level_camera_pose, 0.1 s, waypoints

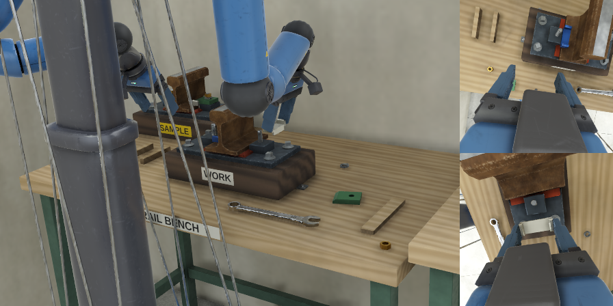R 79 463 1530, -26 95 19, 59 0 81, 65. L -210 411 1561, 30 85 43, 83 0 -56, 80. Base. Camera 631, -3 33 94, 100 8 0
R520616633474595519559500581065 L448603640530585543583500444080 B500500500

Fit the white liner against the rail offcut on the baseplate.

R510613641474595519558500581056 L448603640529585544583501444080
